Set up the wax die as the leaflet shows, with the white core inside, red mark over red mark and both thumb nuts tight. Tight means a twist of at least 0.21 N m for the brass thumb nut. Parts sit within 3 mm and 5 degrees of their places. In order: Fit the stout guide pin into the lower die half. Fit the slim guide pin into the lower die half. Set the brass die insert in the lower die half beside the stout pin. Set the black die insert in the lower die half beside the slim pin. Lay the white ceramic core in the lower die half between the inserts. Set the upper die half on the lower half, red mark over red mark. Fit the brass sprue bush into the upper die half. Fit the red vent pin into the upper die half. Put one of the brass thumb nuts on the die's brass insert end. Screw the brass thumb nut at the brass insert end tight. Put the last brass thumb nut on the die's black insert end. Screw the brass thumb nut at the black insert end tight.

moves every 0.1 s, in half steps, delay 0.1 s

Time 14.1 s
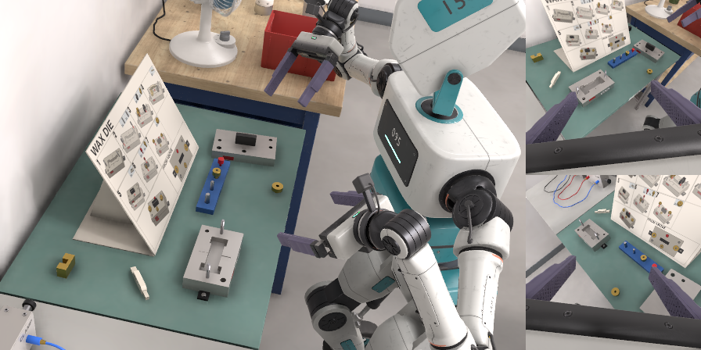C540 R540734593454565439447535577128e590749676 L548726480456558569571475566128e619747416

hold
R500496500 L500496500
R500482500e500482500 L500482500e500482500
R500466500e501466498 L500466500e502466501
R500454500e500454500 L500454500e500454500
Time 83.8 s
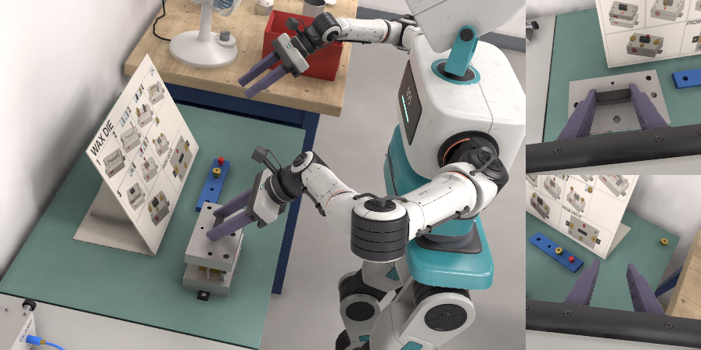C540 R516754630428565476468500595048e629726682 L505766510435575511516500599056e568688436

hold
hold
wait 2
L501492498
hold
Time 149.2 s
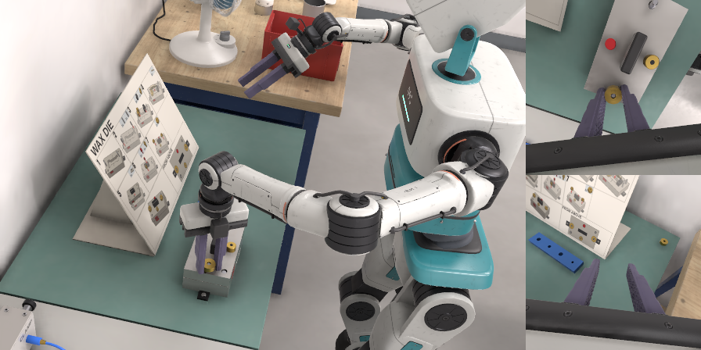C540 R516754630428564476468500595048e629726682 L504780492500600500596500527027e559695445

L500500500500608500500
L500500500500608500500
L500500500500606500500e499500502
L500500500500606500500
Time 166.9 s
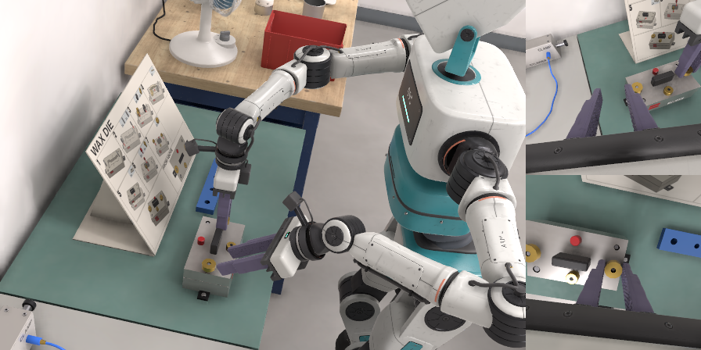C540 R510778527500600500522500598029e552708589 L512754474429564528537501593040e620700411

R500502500500608500500
R500504500501610498500
R500504500500610500500
R500502500500610500500
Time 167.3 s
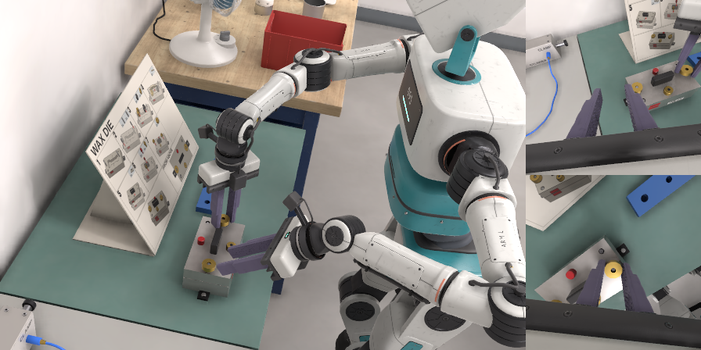C540 R510778527500600500587500550029e553709589 L512754474429564528537501593040e620700411

R500502500500610500500
R500502500500602500500
R500502500500562500500
R500502500500522500500
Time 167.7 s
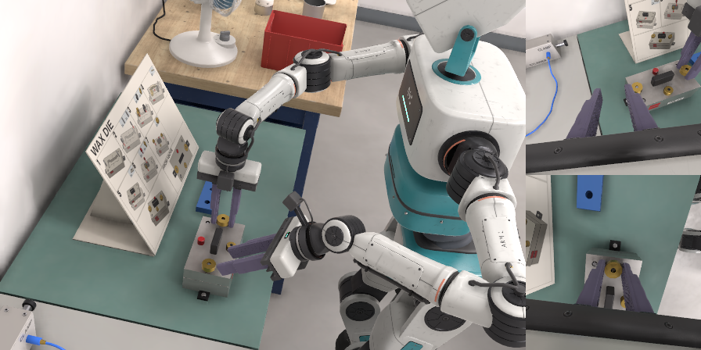C540 R510778527500600500597500477029e553710589 L512754474429565528537501593040e620700411

hold
hold
R500502500500500500510
hold
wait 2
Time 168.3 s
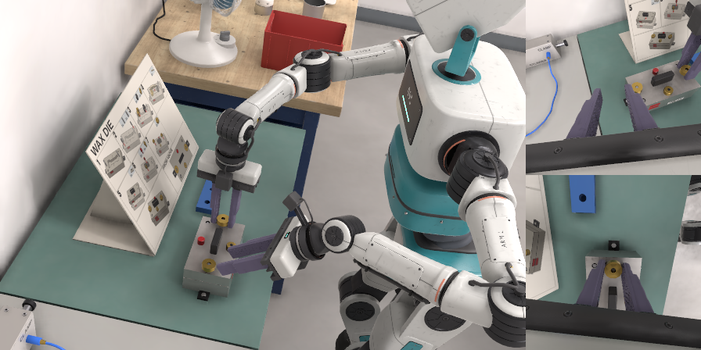C540 R510778527500600500596500472029e553710589 L512754474429564528537501593040e620700411

R500502500
hold
R500500500500492500500
R500500500500454500500
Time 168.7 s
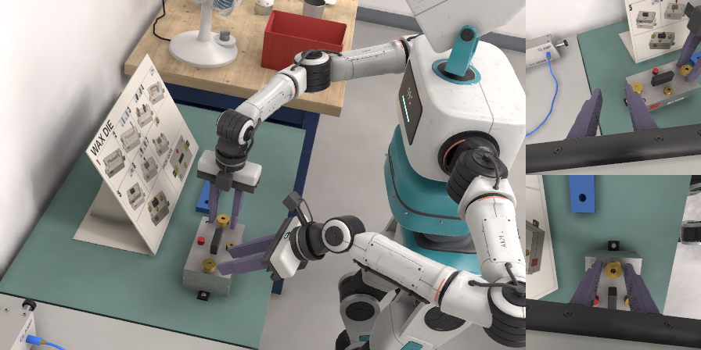C540 R510779527500600500596500472039e553710589 L512754474429565528537501593040e620700411

R500500500500416500500
R500500500500398500500
R500500500500394500500
R500498500500394500500
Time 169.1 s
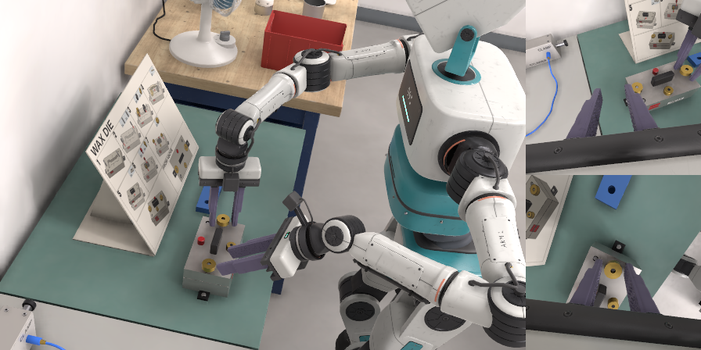C540 R510779527500600500597500525039e553710589 L512754474429565528537501593040e620700411

R500498500500394500500
R500500500500394500500
R498500499500394500500
R498500499500394500500
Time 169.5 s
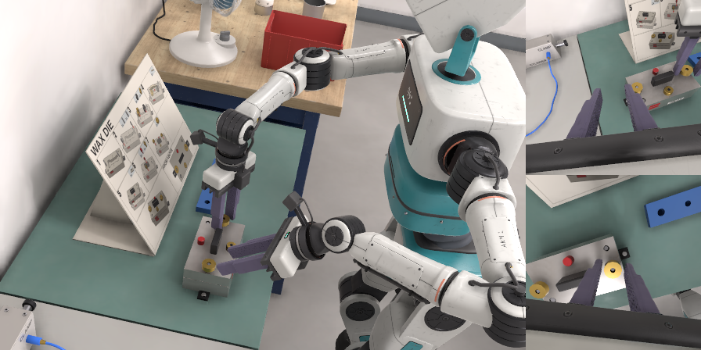C540 R510779527500600500549500587039e552709589 L512754474429565528537501593040e620700411

R500500500500396500500
R500500500500396500500
R500500500500394500500
R500500500500394500500
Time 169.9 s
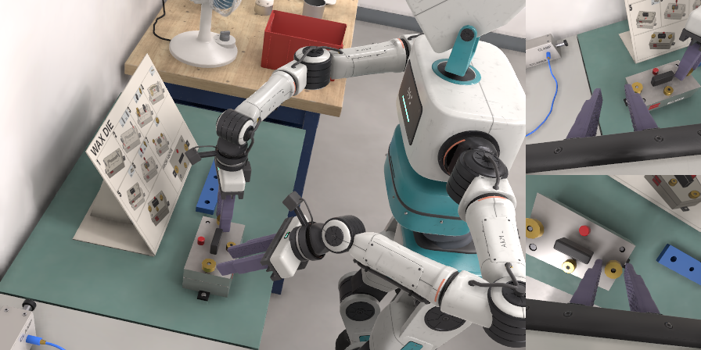C540 R510779527500600500473500596039e552708589 L512754474429565528537501593040e620700411

R500500500500394500500
R500500500500394500500
R500500500500394500500
R500500500498394499500
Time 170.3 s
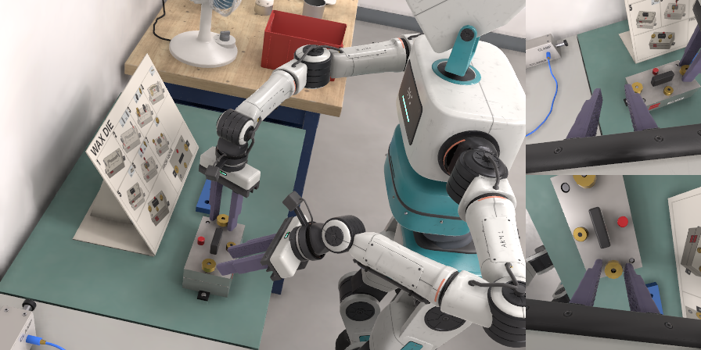C540 R510779527500600500412499547039e552707589 L512754474429565528537501593040e620700411

R500500500498394499500
R500500500500394500500
R500500500502394501500
R500500500500396500500
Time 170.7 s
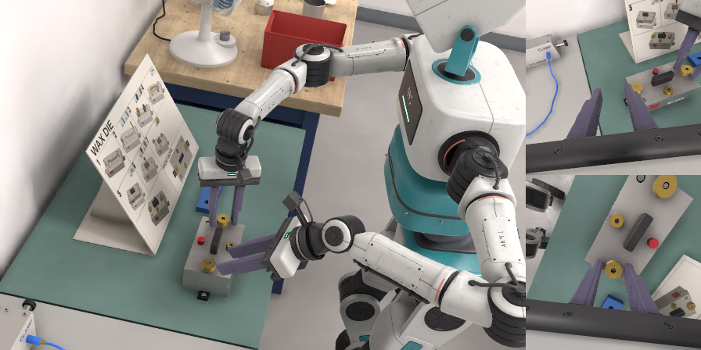C540 R510779527500600500405500469039e552707589 L512754474429565528537501593040e620700411

R500500500500396500500
R500500500500394500500
R501500498501394498500
R500500500501394498500
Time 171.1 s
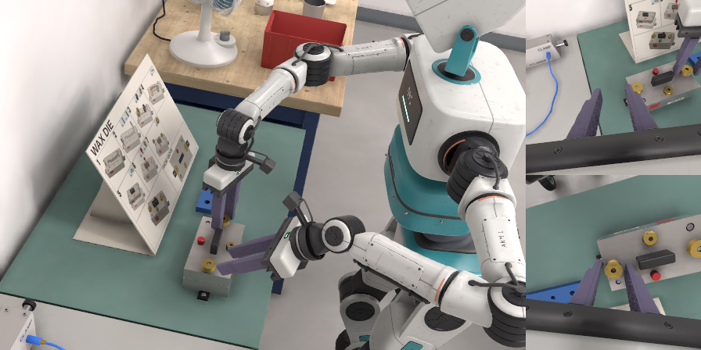C540 R510779527500600500456500410039e552706590 L512754474429565528537501593040e620700411

R500500500500394500500
R499500502500394500500
R500500500500402500500
R500500500500440500500
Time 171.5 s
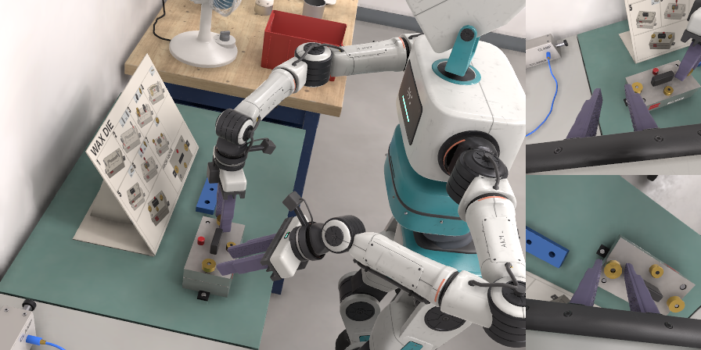C540 R510779527500600500534500406039e552706589 L512754474429565528537501593040e620700411

R500500500500478500500
hold
R500500500500500500461
hold
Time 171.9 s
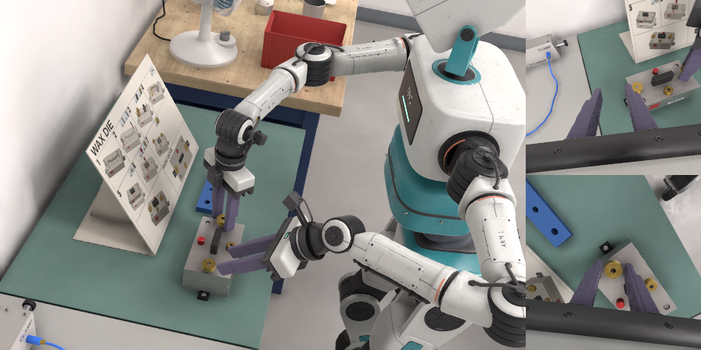C540 R510779527500600500558500419039e552706589 L512754474429565528537501593040e620700411

hold
hold
hold
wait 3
R500500500500546500500
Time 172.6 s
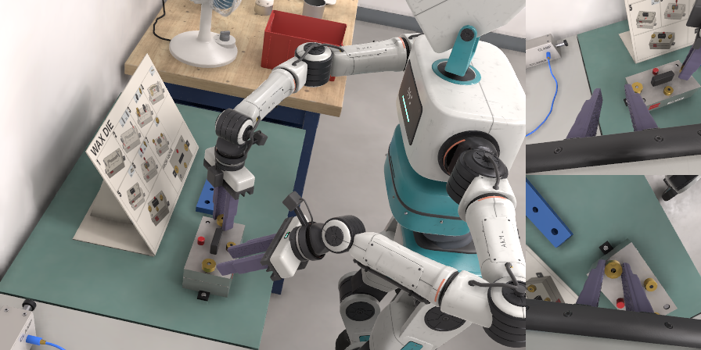C540 R510779527500600500558500419029e552706589 L512754474429565528537501593040e620700411

R500500500500590500500
R500500500500604500500
R500500500500604500500
R500500500500606500500e500506503
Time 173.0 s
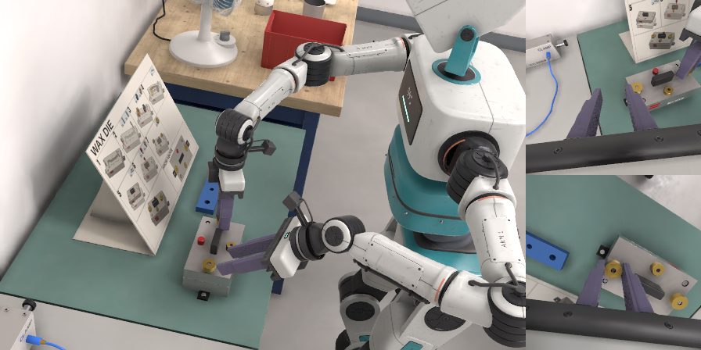C540 R510779527500600500509500400029e552706589 L512754474429565528537501593040e620700411

R500500500500606500500
R500500500500606500500
R500500500500606500500
R500500500500606500500
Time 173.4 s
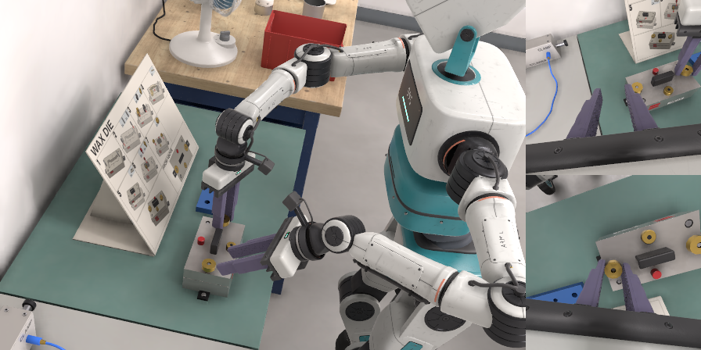C540 R510779527500600500435500424029e552707589 L512754474429565528537501593040e620700411

R500500500500606500500
R500500500500606500500
R500500500500606500500
R500500500500606500500
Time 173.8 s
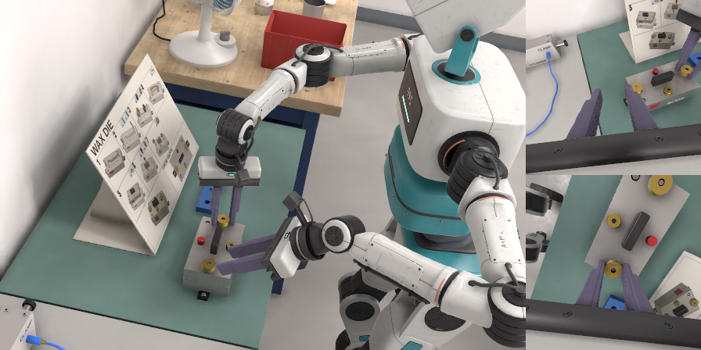C540 R510779527500600500400500494029e552707589 L512754474429565528537501593040e620700411

R500500500501606498500
R500500500501606498500e504510495
R500502500500606500500
R500502500500606500500
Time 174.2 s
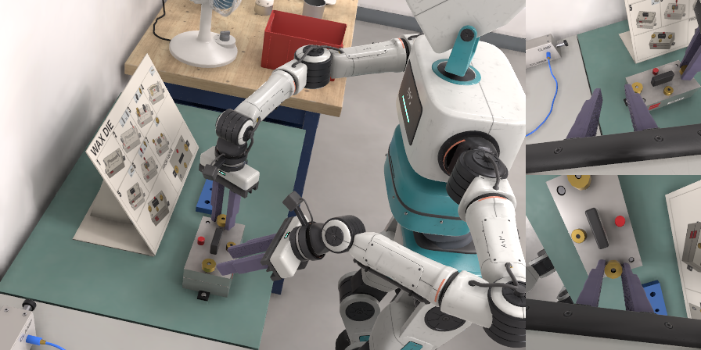C540 R510779527500600500426500567029e552708589 L512754474429564528537501593040e620700411

R500502500500606500500
R500502500500606500500
R500502500500606500500
R500502500500606500500
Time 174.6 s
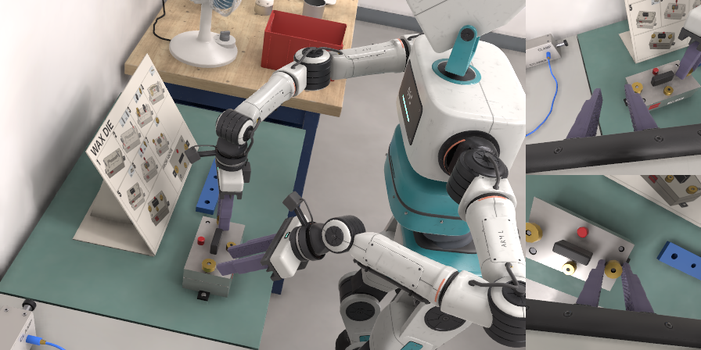C540 R510779527500600500497500600029e552709589 L512754474429565528537501593040e620700411

R500502500500606500500
R500502500500606500500
R500502500500606500500
R500502500500606500500
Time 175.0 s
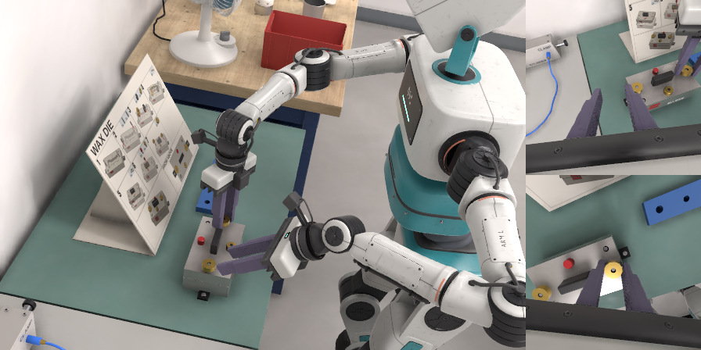C540 R510779527500600500570500572029e552709589 L512754474429565528537501593040e620700411

R500502500500606500500
R500502500500606500500
R500502500500598500500
R500502500500562500500
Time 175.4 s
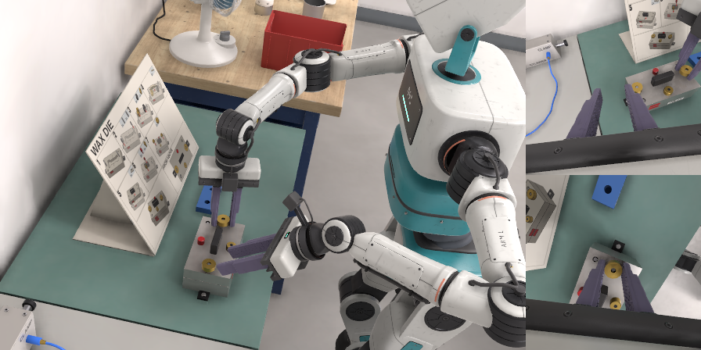C540 R510779527500600500600500500029e553710589 L512754474429565528537501593040e620700411

hold
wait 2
R500502500500500500510
hold
hold
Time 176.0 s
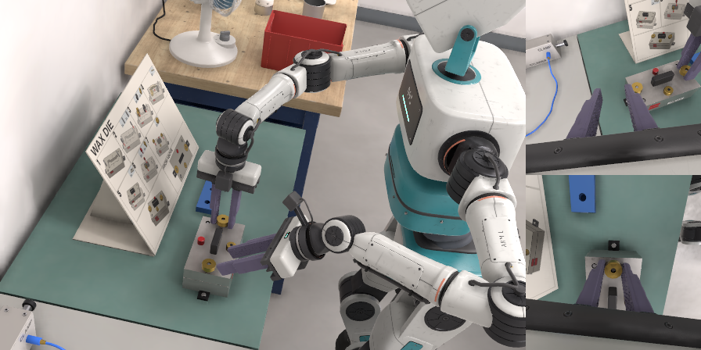C540 R510779527500600500596500472029e553710589 L512754474429564528537501593040e620700411

hold
R500500500
hold
R500498500500476500500
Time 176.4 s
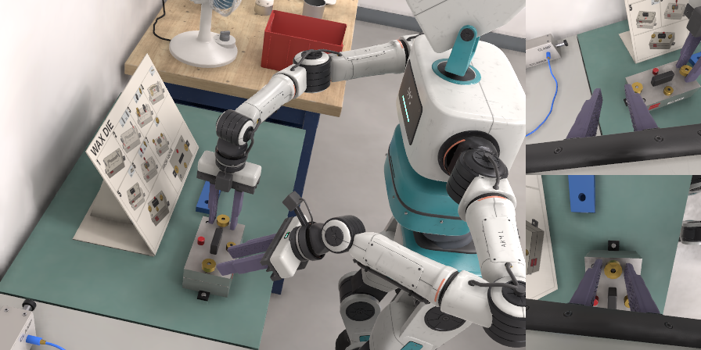C540 R510779527500600500596500472039e553710589 L512754474429565528537501593040e620700411

R500500500500434500500
R500500500500404500500
R500500500500396500500
R500500500500394500500
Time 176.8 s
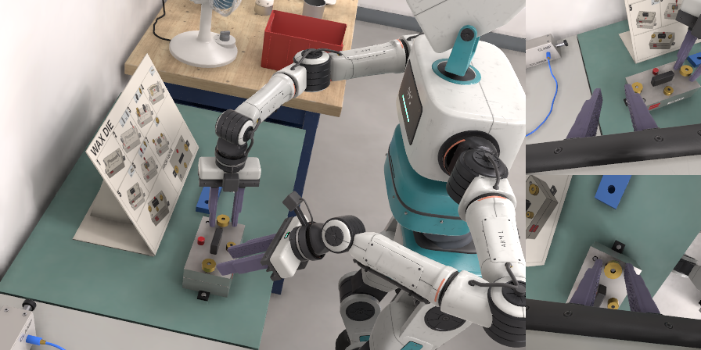C540 R510779527500600500597500524039e553710589 L512754474429565528537501593040e620700411

R500500500500394500500
R500498500500396500500
R498498499500396500500
R498500499500394500500
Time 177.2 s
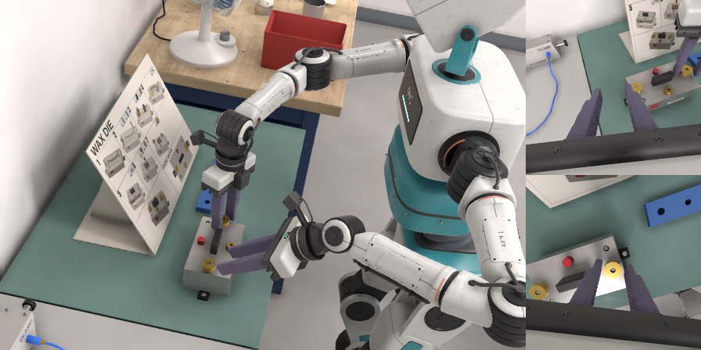C540 R510779527500600500551500586039e552709589 L512754474429565528537501593040e620700411

R500500500500394500500
R502500501500394500500
R500500500500394500500
R500500500500396500500
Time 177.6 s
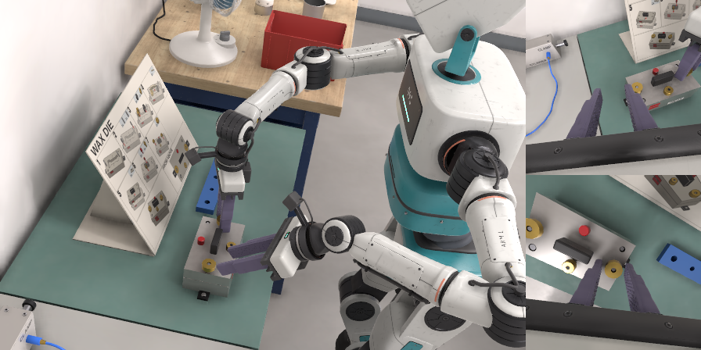C540 R510779527500600501473499596039e552708589 L512754474429565528537501593040e620700411

R500500500498396499500
R499500502498394499500
R499500502500394500500
R500500500500394500500
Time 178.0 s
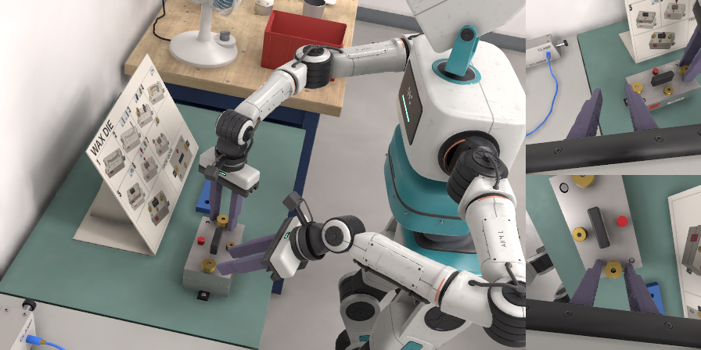C540 R510779527500600500412500548039e552707589 L512754474429565528537501593040e620700411

R501500498500396500500
R500500500500396500500
R500500500500394500500
R500500500498394499500
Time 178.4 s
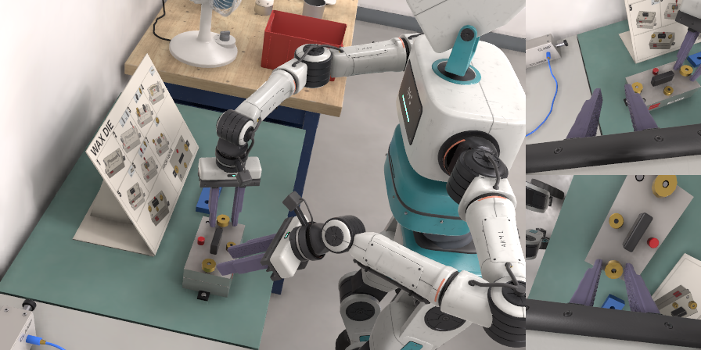C540 R510779527500600500404500471039e552707589 L512754474429565528537501593040e620700411

R500500500500394500500
R500500500500396500500
R500500500500396500500
R500500500500394500500
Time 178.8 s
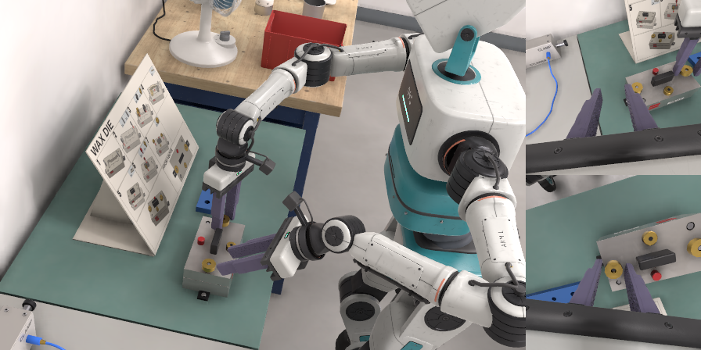C540 R510779527500600500454500411039e552706589 L512754474429565528537501593040e620700411

R500500500500394500500
R500500500500394500500
R500500500500394500500
R500500500500420500500
